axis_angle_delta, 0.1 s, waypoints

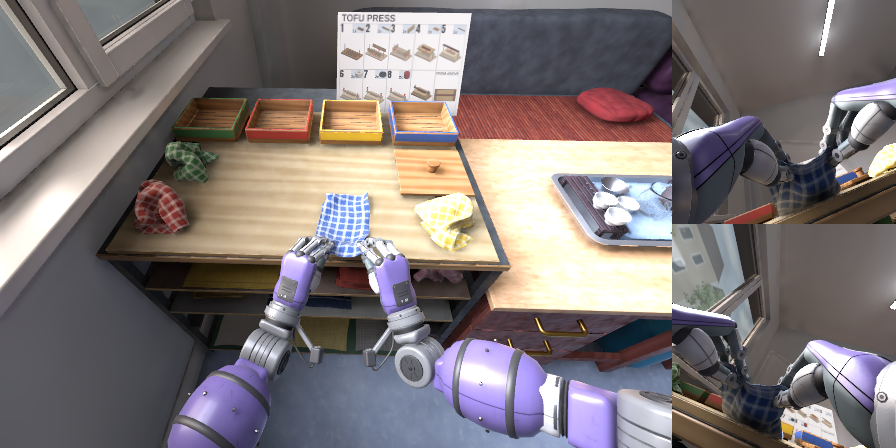R 510 -56 61, 89 39 -25, 27 -1 96, 0, tips 15 39 126, 21 53 127, 4 51 127, -13 47 122. L 514 20 61, 86 -45 -25, -28 1 -96, 0, tips 15 -41 125, 22 -52 126, 8 -52 125, -13 -47 121. Base. Head 0 50. Camera 172 0 540, 64 0 -77, 0 -100 0

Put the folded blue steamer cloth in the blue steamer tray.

right position: 0.2 0.0 1.0; rotation: -0.01 1.00 0.00 2.8; thumb: 0.1 1.5 -0.6; index: -0.1 -0.9 -0.4; middle: 0.0 -0.4 -0.3; ring: 0.0 0.1 0.0
left position: 0.2 0.0 1.0; rotation: 0.00 1.00 0.01 2.8; thumb: 0.5 -4.4 -2.6; index: -0.5 2.8 -1.5; middle: -0.4 1.3 -0.8; ring: 0.0 -0.1 0.0
base: 0.0 0.0 0.0
head: -0.7 0.1
